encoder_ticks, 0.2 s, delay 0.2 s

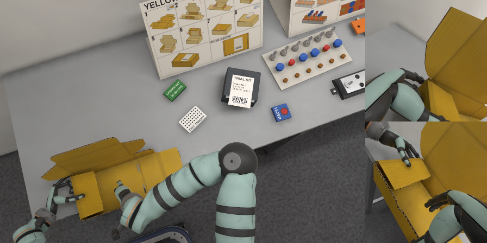R joints 97 51 -98 133 72 -76 123, 368 -56 933, -17 4 -98, 95 26 -16, 74, tips 13 -4 104, 18 82 106, 3 82 105. L joints 14 34 -24 111 64 -38 85, 473 86 907, 10 -97 -23, -95 -16 26, 49, tips 20 6 104, 18 -83 105, 4 -29 73. Torso joints 261. Base. Camera 281 -213 1932, 26 -9 -96, -34 -94 0
3149,2628,931,3560,2871,1180,3452,74,13,-4,104,18,82,106,3,82,105,2210,2440,1778,3314,2771,1614,3017,49,20,6,104,18,-83,105,4,-29,73,261,0,0,2048

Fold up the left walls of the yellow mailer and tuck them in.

2824,2542,1053,3625,2374,971,3846,73,13,-4,104,18,82,105,3,82,105,2206,2439,1774,3309,2768,1629,2998,49,9,6,104,18,-81,105,4,-31,75,261,0,0,2048
